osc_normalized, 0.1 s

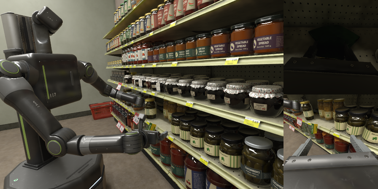R 591 73 90, 3 98 -21, 100 -3 0, 110. L 442 713 29, 73 55 -41, 60 -80 0, 69. Camera 869 -651 411, -40 90 -17, 92 39 -8

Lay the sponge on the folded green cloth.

[0.000, 0.000, 0.000, 0.000, 0.000, 0.000, -1.00, -0.027, -0.015, 0.000, 0.000, 0.000, 0.000, -0.24]
